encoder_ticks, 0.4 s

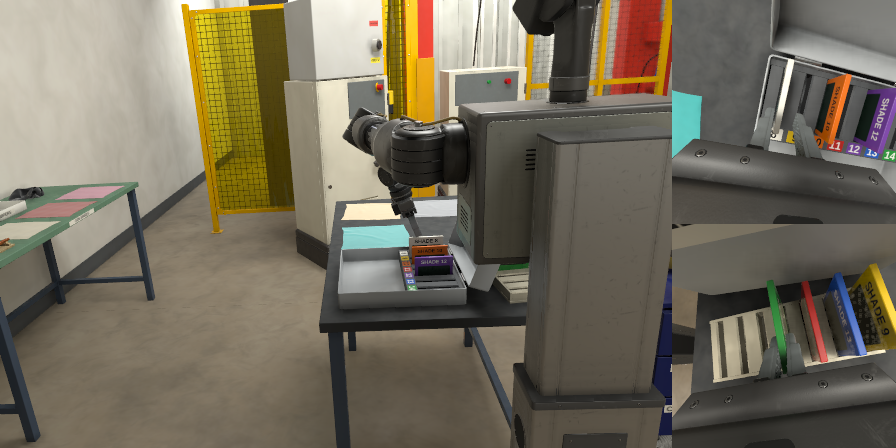R joints 86 28 -115 89 -32 17 58, 537 -83 98, -7 60 -80, 99 12 0, 9. L joints 93 18 -126 55 -45 36 50, 671 203 118, 0 -34 -94, -100 0 0, 28. Torso joints 791. Base. Camera -895 367 662, 95 6 -31, 4 -100 -6
3024,2366,740,3064,1681,2246,2712,9,3103,2251,613,2674,1537,2453,2618,28,791,0,0,2048

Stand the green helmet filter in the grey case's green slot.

3040,2402,751,3096,1682,2262,2715,6,3153,2381,649,2984,1543,2291,2715,28,793,0,0,2048
